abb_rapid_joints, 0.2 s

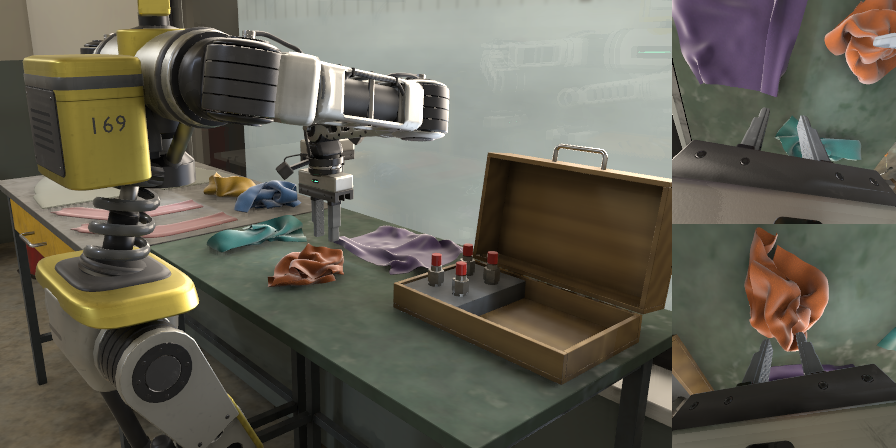R joints 80 4 -99 89 -100 80 84, 381 58 841, 0 0 -100, -4 100 0, 34. L joints 88 39 -100 89 88 -78 -44, 489 191 878, 0 0 -100, -100 7 0, 40. Torso joints 405. Base. Camera -343 -896 1207, 59 76 -28, 78 -62 -1
T_ROB_R: MoveAbsJ [79.8,4.0,-99.1,88.7,-100.2,80.3,84.2], vmax, fine, tool0;
T_ROB_R: g_MoveTo 34.3;
T_ROB_L: MoveAbsJ [87.7,39.1,-100.1,88.9,88.5,-78.4,-43.9], vmax, fine, tool0;
T_ROB_L: g_MoveTo 40.2;
Set_torso [404.8];
Set_base [0.0,0.0,0.0];

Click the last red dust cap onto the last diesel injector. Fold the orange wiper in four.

T_ROB_R: MoveAbsJ [80.5,5.0,-99.1,90.9,-99.8,80.5,80.3], vmax, fine, tool0;
T_ROB_R: g_MoveTo 34.2;
Set_base [-0.1,0.0,0.0];
